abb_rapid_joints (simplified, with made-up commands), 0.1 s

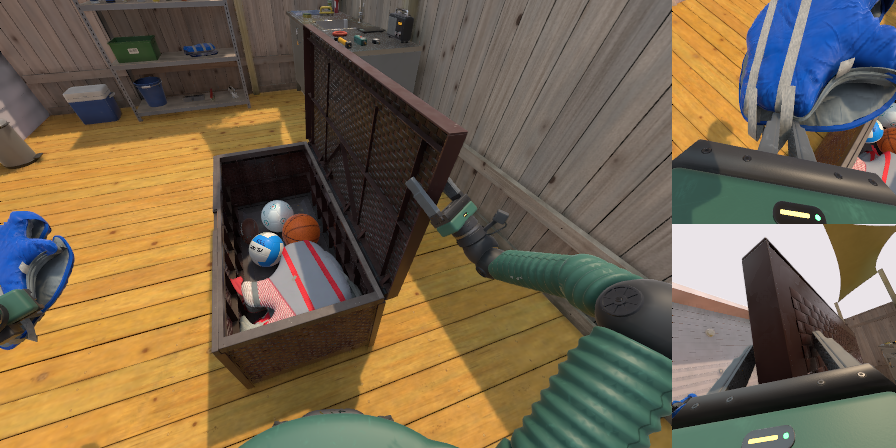R joints 51 45 34 104 111 86 28, 626 -236 989, 64 57 51, 68 -73 -4, 87. L joints 106 23 60 109 142 -22 21, 391 644 823, 45 47 -76, 72 -70 -1, 14. Torso joints 365. Base. Camera 114 -4 1354, 70 -3 -71, -4 -100 0
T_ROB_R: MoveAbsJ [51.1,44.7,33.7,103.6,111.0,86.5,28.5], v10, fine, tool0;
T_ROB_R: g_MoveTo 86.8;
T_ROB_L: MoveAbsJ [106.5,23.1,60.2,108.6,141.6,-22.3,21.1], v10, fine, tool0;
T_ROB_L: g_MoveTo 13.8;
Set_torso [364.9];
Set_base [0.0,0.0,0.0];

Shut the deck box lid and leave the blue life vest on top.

T_ROB_R: MoveAbsJ [49.1,40.2,34.7,109.3,111.2,85.2,21.3], v300, fine, tool0;
T_ROB_R: g_MoveTo 86.0;
T_ROB_L: MoveAbsJ [106.9,22.7,60.2,109.4,141.5,-20.9,21.3], v40, fine, tool0;
T_ROB_L: g_MoveTo 0.0;
Set_base [-0.1,-0.1,0.0];
